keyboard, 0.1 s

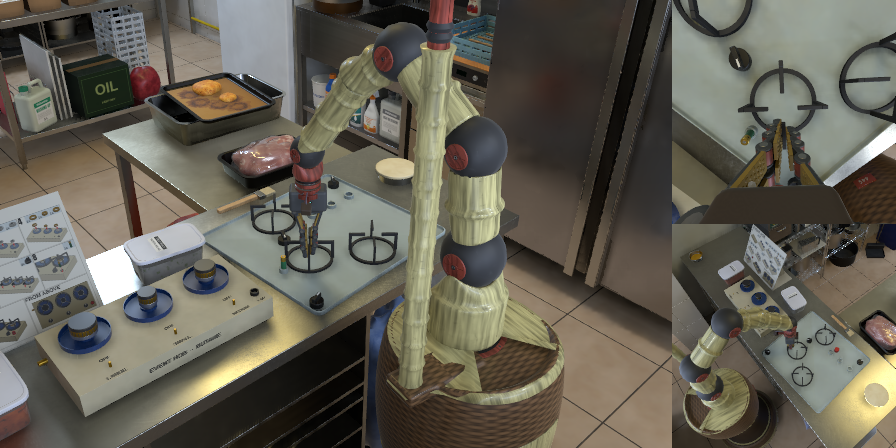R -63 1009 1458, 0 100 1, 100 0 2, 6. Camera 1960, 0 54 84, 100 -1 0

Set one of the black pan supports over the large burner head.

> a1 r10 x5
